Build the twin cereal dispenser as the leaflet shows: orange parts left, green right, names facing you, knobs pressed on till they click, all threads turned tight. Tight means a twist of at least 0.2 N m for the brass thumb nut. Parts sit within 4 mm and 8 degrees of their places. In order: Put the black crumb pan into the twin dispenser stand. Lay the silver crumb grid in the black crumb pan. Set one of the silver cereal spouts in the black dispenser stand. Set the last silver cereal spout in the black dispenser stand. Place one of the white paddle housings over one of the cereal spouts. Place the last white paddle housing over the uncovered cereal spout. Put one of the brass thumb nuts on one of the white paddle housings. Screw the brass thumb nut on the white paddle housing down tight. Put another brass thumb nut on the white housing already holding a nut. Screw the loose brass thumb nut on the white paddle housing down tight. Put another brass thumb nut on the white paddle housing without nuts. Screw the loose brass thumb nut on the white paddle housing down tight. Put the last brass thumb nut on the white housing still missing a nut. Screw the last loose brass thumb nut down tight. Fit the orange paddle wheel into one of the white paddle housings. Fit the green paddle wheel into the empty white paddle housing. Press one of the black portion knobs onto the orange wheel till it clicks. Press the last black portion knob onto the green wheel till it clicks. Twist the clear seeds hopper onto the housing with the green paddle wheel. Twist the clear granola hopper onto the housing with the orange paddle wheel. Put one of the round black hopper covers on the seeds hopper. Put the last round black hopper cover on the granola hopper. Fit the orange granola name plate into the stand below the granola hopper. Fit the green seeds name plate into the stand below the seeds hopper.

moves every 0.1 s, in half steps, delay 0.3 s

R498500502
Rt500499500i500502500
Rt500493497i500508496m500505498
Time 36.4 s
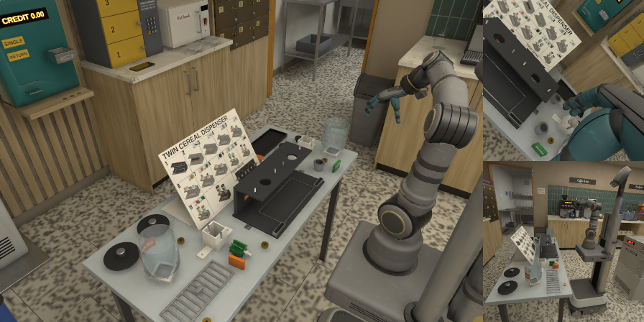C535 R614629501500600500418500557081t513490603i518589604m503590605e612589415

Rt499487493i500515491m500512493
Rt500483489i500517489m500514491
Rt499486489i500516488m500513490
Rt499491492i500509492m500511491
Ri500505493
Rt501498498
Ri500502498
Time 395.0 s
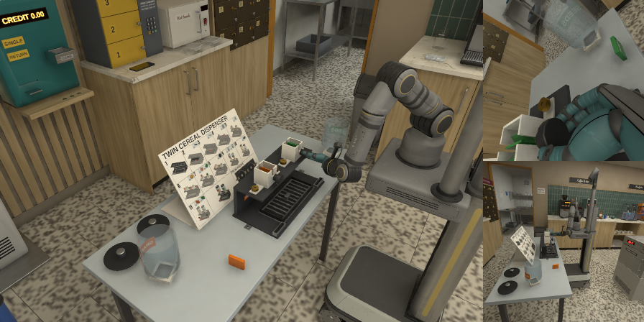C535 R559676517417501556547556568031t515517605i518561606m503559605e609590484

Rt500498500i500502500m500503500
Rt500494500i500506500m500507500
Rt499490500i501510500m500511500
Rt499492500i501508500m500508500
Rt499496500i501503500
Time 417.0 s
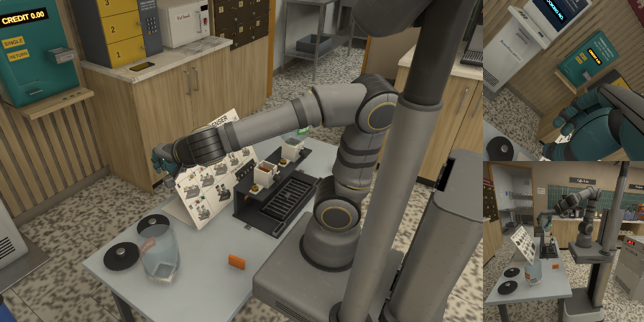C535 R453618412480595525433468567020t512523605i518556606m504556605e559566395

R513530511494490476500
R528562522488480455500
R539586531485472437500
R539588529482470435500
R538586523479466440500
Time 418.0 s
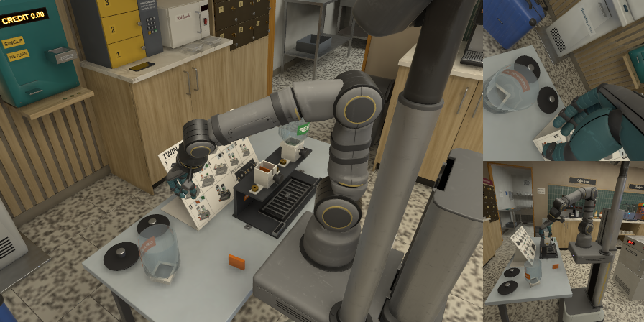C535 R466642417531595508412526540020t512523605i518556606m504556605e549566400

R509550491454446484500
R503546492453446494500
R496542494452446504500
R486538497453446516500
R476534502454450528500
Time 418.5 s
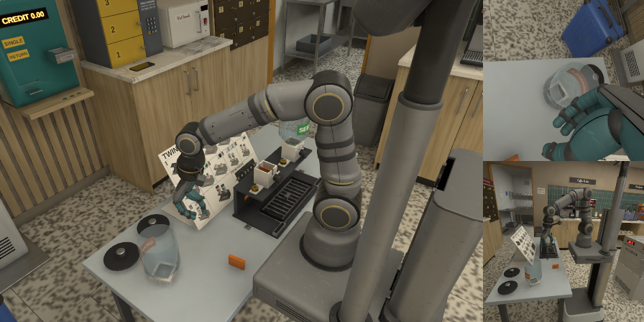C535 R470654414549587496413548490020t512523605i518556606m504556605e539568406

R467530509459454540500
R459528518464460549500
R454526528471466557500
R449524540479474564500
R444524551488480569500
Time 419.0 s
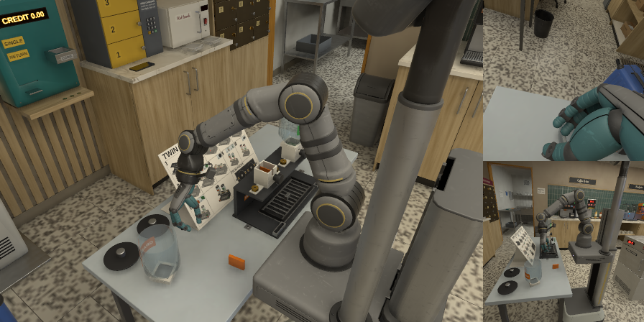C535 R463662414533593482419518445020t512523605i518556606m504556605e529573416

R441524559496486573500
R445524561500490568500
R462516543502494548500
hold
R496500504501498508500
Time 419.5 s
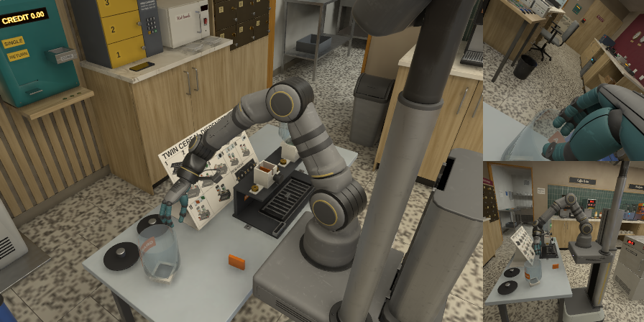C535 R449668425486596475432473432020t512523605i518556606m504556605e525580430

R502498500500500502500
hold
hold
R500500502
hold
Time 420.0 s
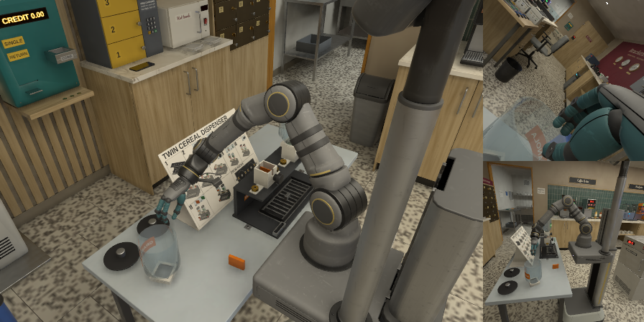C535 R447669428476594475436466431020t512523605i518556606m504556605e525582434

R500512502
R504532500
R504546500
R504546502
R502542502
R500538502
R500530500
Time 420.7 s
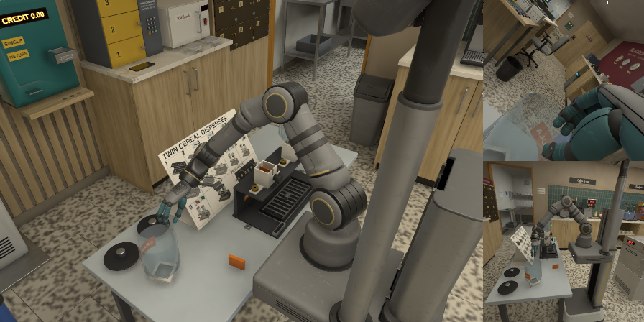C535 R447675428476594475436466431020t512523605i518556606m504556605e524586436

hold
hold
hold
Rt500506500i500494500m500495500
hold
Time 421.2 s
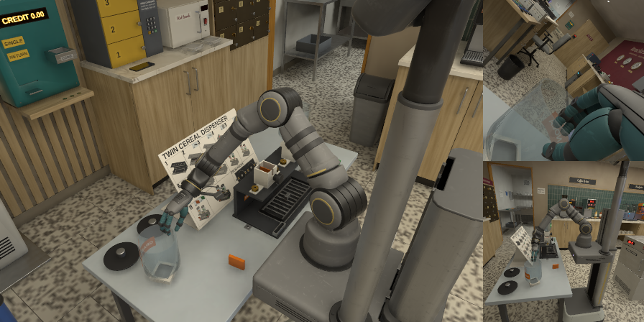C535 R447681428476594475436466431020t512523605i518556606m504556605e522589439

Rt500506500i500493500m500494500
Rt500506500i500493500m500494500
Rt500506500i500493500m500494500
Rt500506499i500493499m500494499
R500492502i500496499
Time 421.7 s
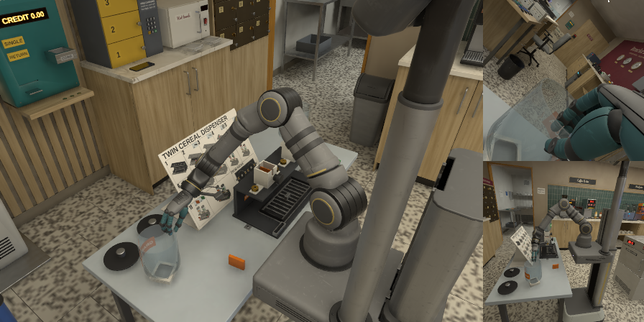C535 R447681428476594476436466431006t513530605i518549606m504549606e522589439

R500480502t502517493i499488494m500496497
R500462502t504531484i498480490m501492495
R502444500t507539474i497474484m501488492
R502444500t507537475m501487492
Rt507536476m501486492
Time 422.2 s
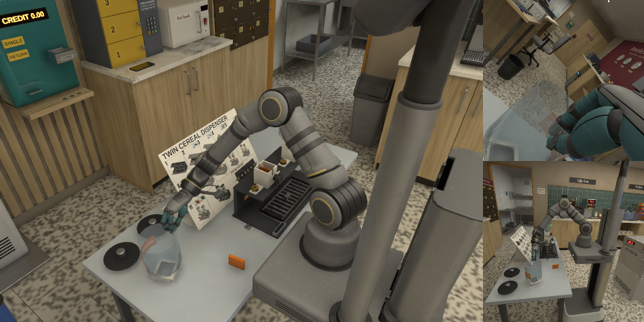C535 R447679428476594476436466431000t512534604i518544605m504546605e523587438

R500486502
R500498502498500500500
R500498502
R500498500
R500474500
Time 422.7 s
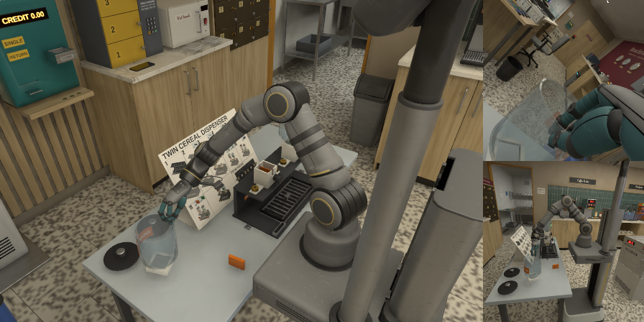C535 R448671428477594476436466431000t512535604i518544605m501545604e525583435

R502432502500502496500
R514408503497506484500
R528416504493514466500
R543444506488520449500
R549468508487524439500
